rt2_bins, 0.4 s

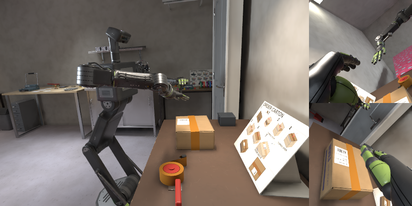R 472 -200 263, 4 24 -97, 17 96 24, 29, tips 55 104 74, 26 141 100, 4 154 101, -17 142 102, -40 124 84. L 413 214 295, 21 -79 -58, -15 56 -82, 96, tips 15 12 123, 21 -106 124, 4 -106 126, -13 -107 122, -28 -104 102. Base. Camera 742 -1088 528, -38 90 -23, 93 37 -7

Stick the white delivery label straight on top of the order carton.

1 128 128 128 128 128 128 177 128 128 128 128 128 128 128 128 128 128 128 128 128 128 128 128 128 128 128 128 128 0 128 128 128 128 128 128 128 128 128 128 128 128 128 128 128 128 128 128
